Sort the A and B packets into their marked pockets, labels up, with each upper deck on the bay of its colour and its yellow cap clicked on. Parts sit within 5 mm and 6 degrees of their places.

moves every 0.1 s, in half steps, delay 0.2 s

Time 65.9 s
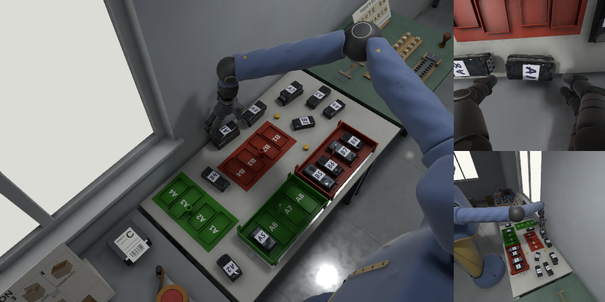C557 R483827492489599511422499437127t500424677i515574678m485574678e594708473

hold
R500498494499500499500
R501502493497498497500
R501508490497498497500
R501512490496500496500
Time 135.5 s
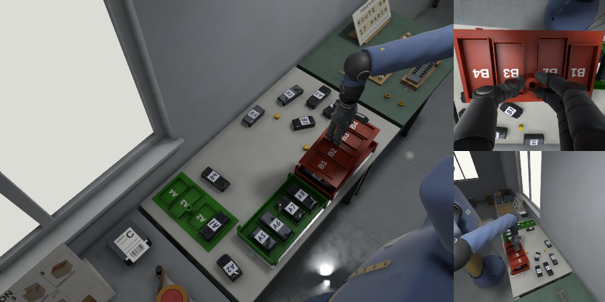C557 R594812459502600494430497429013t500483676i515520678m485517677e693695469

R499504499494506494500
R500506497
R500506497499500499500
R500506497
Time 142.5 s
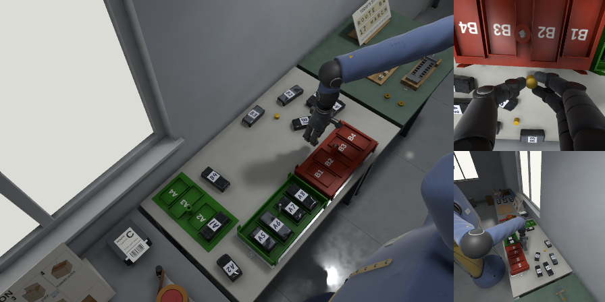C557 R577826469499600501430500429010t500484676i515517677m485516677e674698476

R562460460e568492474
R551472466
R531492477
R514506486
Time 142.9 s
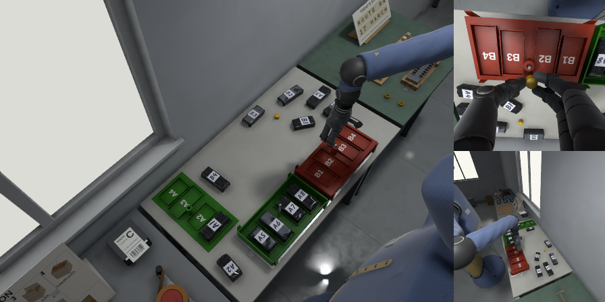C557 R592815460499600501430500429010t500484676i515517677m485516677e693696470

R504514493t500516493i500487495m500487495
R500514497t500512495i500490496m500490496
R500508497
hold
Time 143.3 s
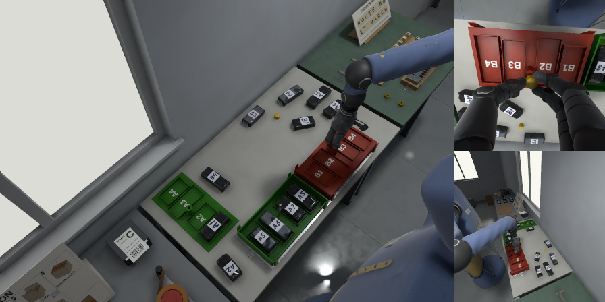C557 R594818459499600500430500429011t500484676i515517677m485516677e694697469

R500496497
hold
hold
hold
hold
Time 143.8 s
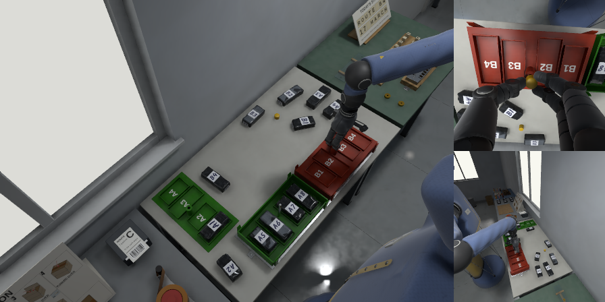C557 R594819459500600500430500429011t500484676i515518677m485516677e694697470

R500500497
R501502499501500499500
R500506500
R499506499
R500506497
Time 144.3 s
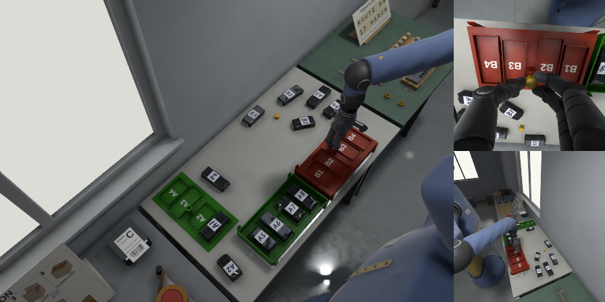C557 R594819459500600501430500429011t500484676i515518677m485516677e694698470

R501506496
R501508496
R500508497t500513495i500489496m500489496
R499506499t500512495
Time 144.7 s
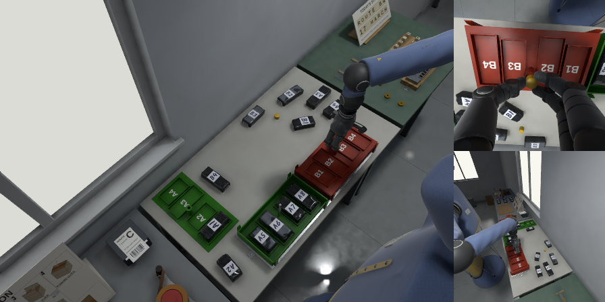C557 R594822459500600500430500429011t500484676i515518677m485516677e693699470

R499506499
R500504497m500490497
Rt500514494i500488496m500488496
R500498497t500516493i500487495m500487495
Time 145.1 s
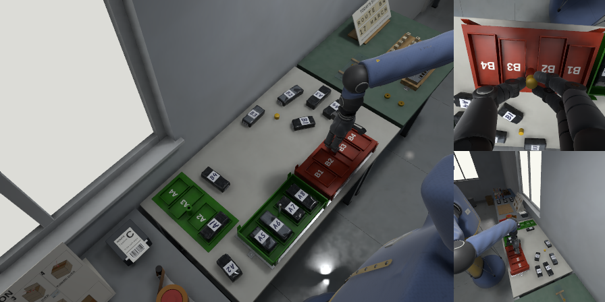C557 R594823459500600500430500429011t500483676i515518677m485516677e692699470

hold
hold
hold
hold
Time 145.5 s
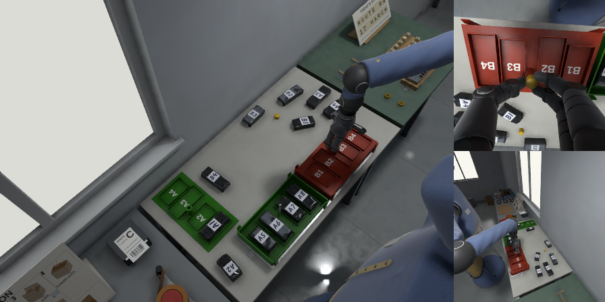C557 R594823459500600500430500429011t500484676i515517677m485516677e693700470

hold
R500502497t500518492i500485494m500485495
R499506499
R499508499m500486495
R500512497
R500514497
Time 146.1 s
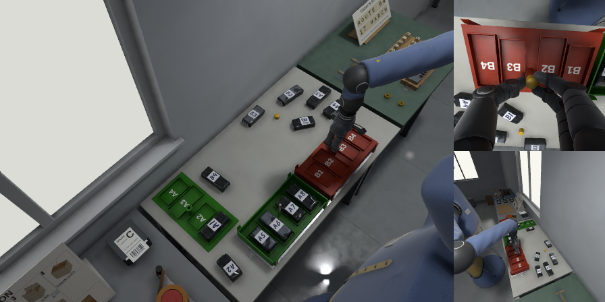C557 R594823459500600501430500429010t500484676i515517677m485516677e693700470

R500516497i500487496
R500512497
R500504497t500514494i500490497m500489496
R499502499t500505498i500496499m500496499
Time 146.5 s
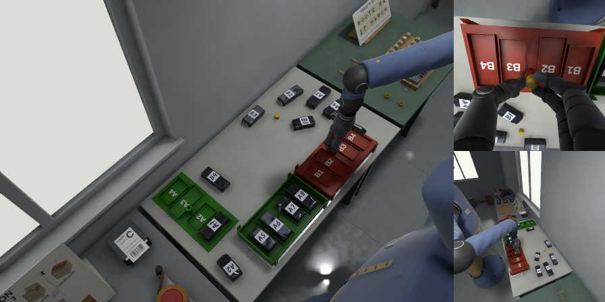C557 R594824459500600501430500429010t500484676i515517677m485515677e693700470

R499500499t500499500i500500499m500501500
Rt500498500i500502500m500502500
Rt500497500i500503500m500503500
Rt500496500i500504500m500504500
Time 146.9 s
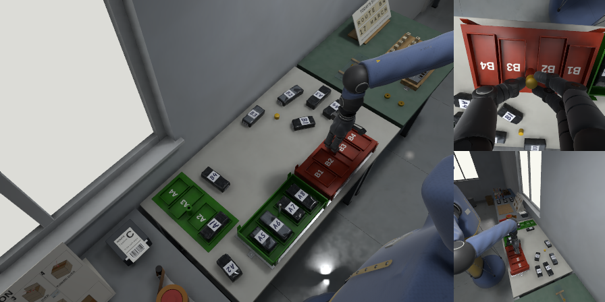C557 R594824459500600500430500429013t500482676i515519677m485517677e693700470

Rt500491500i500508500m500509500
Ri500509501
Ri500506501m500505501
Rt500495501i500504501m500505501
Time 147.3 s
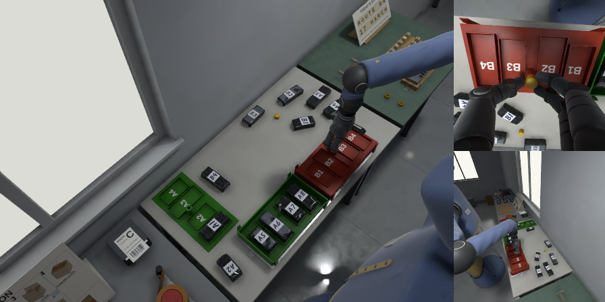C557 R594824459500600501430500429026t500475676i515525677m485523677e692700471

R500484497t500488501i500510501m500512501
R500470497t500480500i500518500m500520500
R500458497500498500500t500475500i500524500m500525500
R500452503500494500500t500473500i500527500m500527500
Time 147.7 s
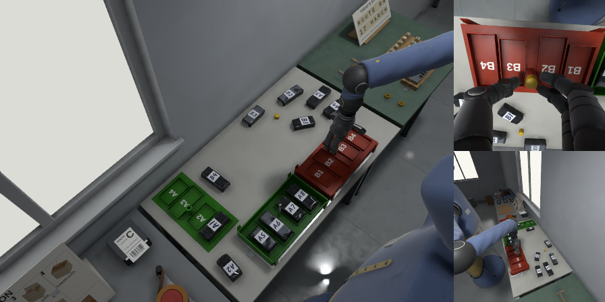C557 R594822459500600501430500429045t500465677i515534678m485533678e693699470

R499460518499478499500t500475500i500528500m500528500e508482494
R497472537499460499500t500474500i500526500m500527500
R496486550500446500500t500481499i500518499
R497496557501438499500t500489500i500512499m500512499
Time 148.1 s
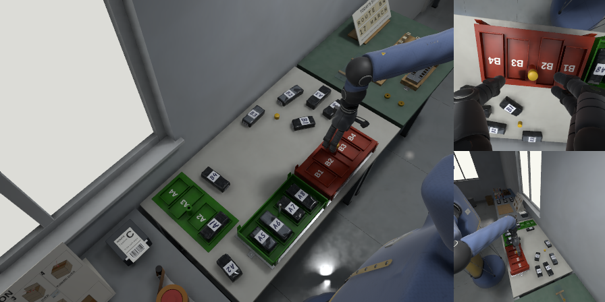C557 R594814461500600500436500423102t500437677i515562679m485561679e695696469

R499500558501434499500t500494499e500498500
R499504558500434500500t500496500e497496500
R499506558501436501500i500501500e497498500
R497506557503436500500t500499500
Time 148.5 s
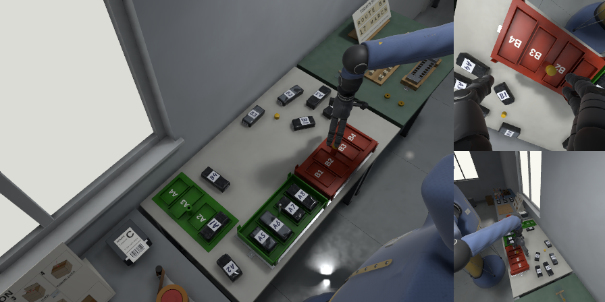C557 R593813474500600500476500403141t500418677i515581678m485581678e695695469

R497510557501436499500t500501500
R497510557500436500500
R497510557501436501500
R499512555503438500500e482498507
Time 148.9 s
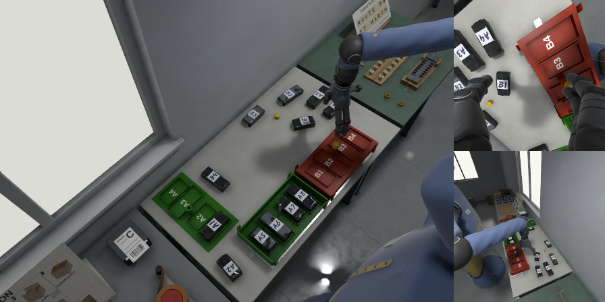C557 R593816487500600499525499403144t500416677i515582678m485582678e692695470

R499512555503438500500e479494507
R497512557501436501500e479496507
R499512555501436501500
R497512557503436500500
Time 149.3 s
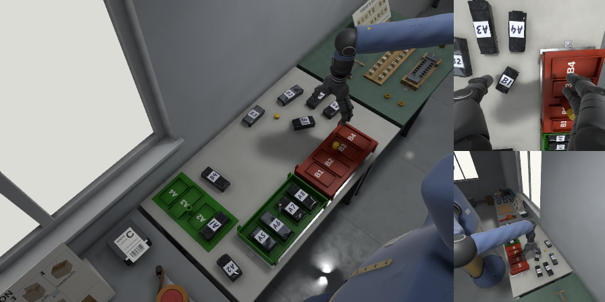C557 R593819500500600499568499427143t500417677i515582678m485582678e688694471

R497512557503438500500
R499512555500438500500e479520510
R499514555500436500500e475524511
R499516555501438501500e466512511
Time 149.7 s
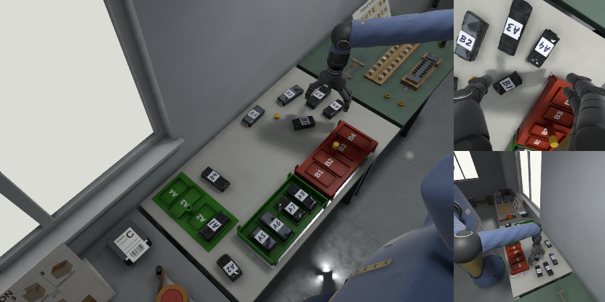C557 R592823514500600499594500467143t500417677i515582678m485582678e683693473

R497516554503438500500e466516511
R497514554503438500500e469524511
R497518554501438501500e466522511
R497520554501440501500
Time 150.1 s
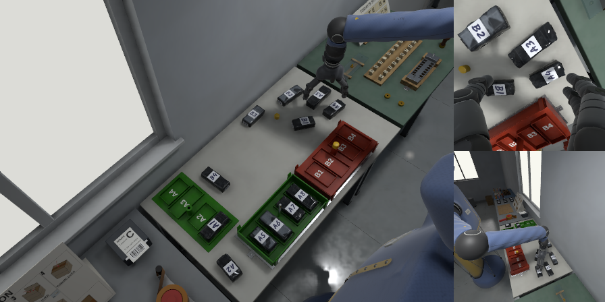C557 R592827527500600499599500514143t500417677i515582678m485582678e677697475

R499524550503444500500
R499524544503450500500
R499520530503466500500
R500516511503482500500
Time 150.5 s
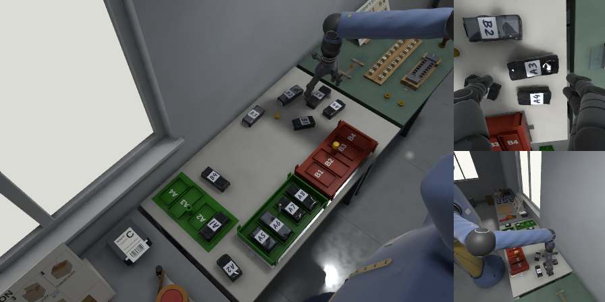C557 R592832539500600499582500557143t500417677i515582678m485582678e669699478

R501508501
R500500497
R499496496500500500500
hold
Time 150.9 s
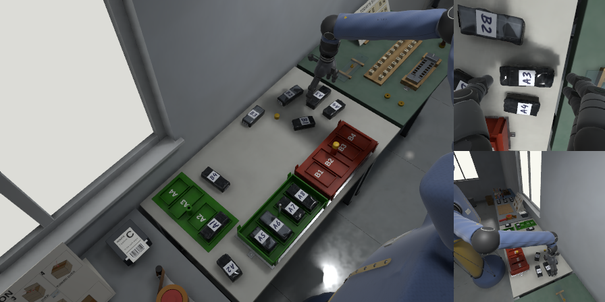C557 R592837544500600500571500570143t500417677i515582678m485582678e665701478

hold
hold
R500498494
R499500490
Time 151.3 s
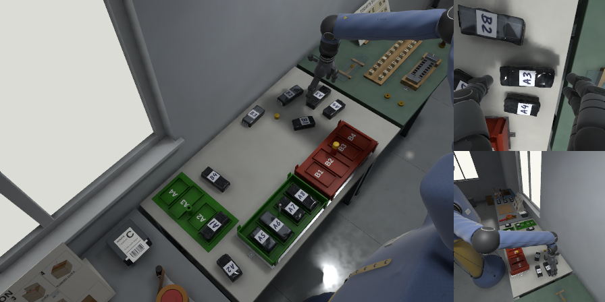C557 R592837543500600500571500570143t500417677i515582678m485582678e665701478

R497504489
R499510490501498501500
R499520493
R500526494
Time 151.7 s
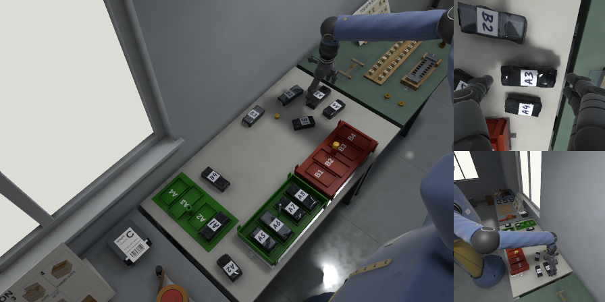C557 R591838542500600500571500570143t500417677i515582678m485582678e665701478

R499528496
R499526496t500504500i500496500m500496500
R500518497t500512500i500488500m500488500
R501512496t500503501i500498501m500498501
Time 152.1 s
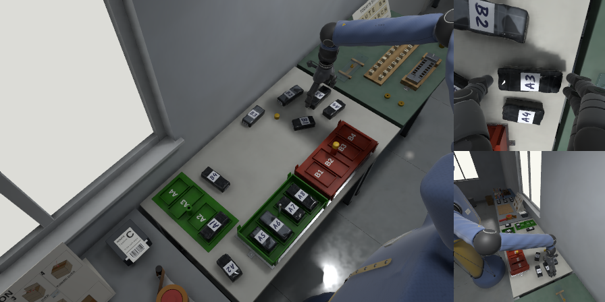C557 R591845542500600500571500571143t500417677i515582678m485582678e664704479

Rt500503501i500498501m500498501
R500502497t500507503i500496502m500496502
R499500499t500510502i500493502m500493502
Ri500493501m500493501
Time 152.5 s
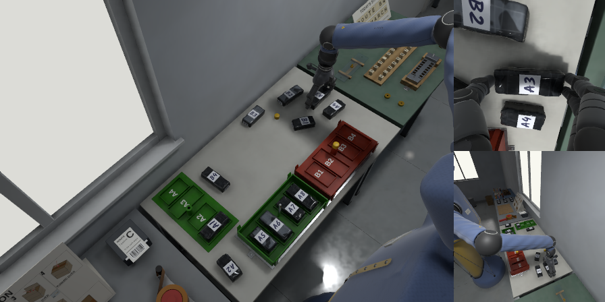C557 R591847541500600500571500571133t500422677i515577679m485577679e664706479

R500486497i500493501m500493501
R499470496
R493456490m500493501
R483450480e492480500
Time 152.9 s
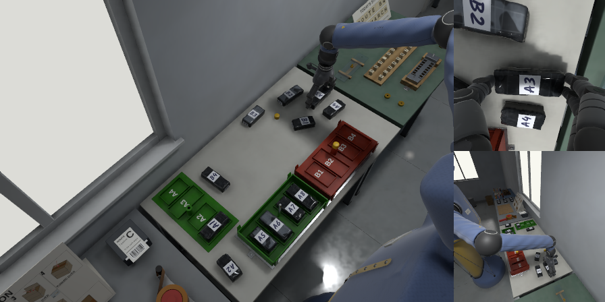C557 R591845542500600500571500571131t500423678i515576679m485576679e665705479

R460456463e479476501
R436466445e467488504
R421474432e460496506
R411480422e452494506
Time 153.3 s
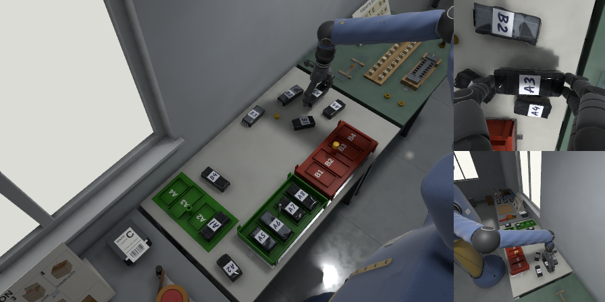C557 R583836534500600501571500571131t500423678i515576679m485576679e663700479

R408484420
R406486418
R406488418
R408490417
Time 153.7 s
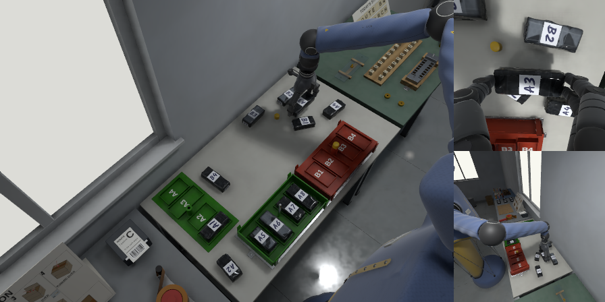C557 R562833518500600501571499571131t500423678i515576679m485576679e652698480

R406490418
R406490418e421502500
R406490418e418500497
R406490418e415502495
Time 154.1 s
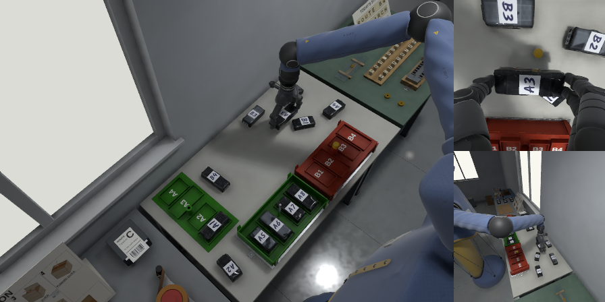C557 R544832502500600501571499571131t500423678i515576679m485576679e641698480

R406492418
R408490420
R409492418
R406490418
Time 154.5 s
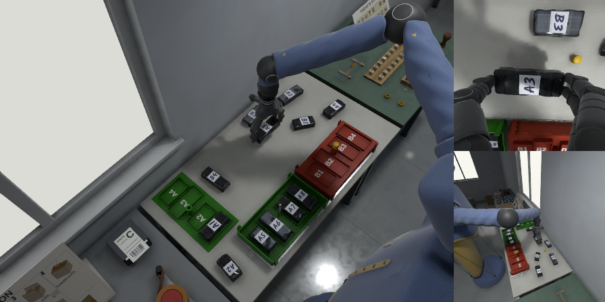C557 R521831483500600500571500571131t500423678i515576679m485576679e618698478

R406490418e404508478
R406490418e405502473
R406490418
R406490418
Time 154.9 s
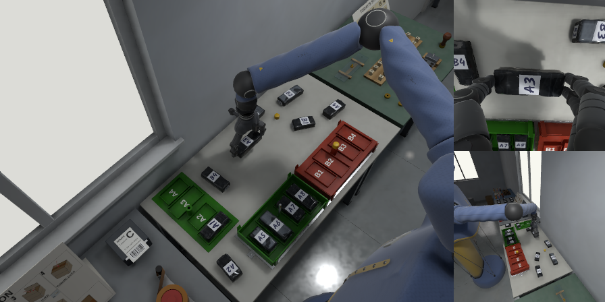C557 R500829465500600500571500571131t500423678i515576679m485576679e598698473

R406490418
R408492420
R406490418
R406490418
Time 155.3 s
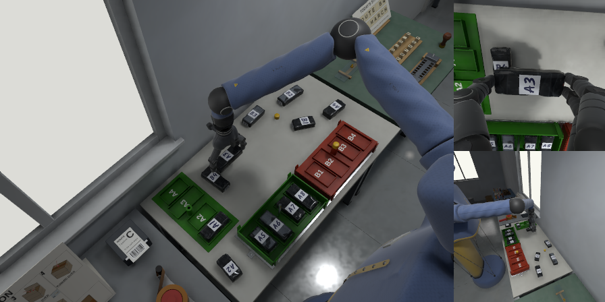C557 R479828448500600500571500571131t500423678i515576679m485576679e577700465

R406494418
R408498417
R409502421
R414508425e411520428
